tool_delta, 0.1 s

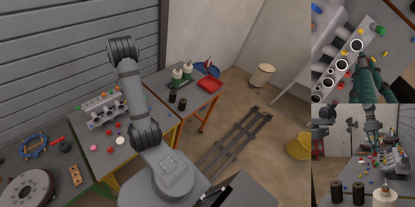R -162 691 628, 0 97 23, 87 -11 48, 28. Base. Camera 1710, 0 76 65, 100 0 0

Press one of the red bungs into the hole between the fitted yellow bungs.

R539514507498500509473 B500500500
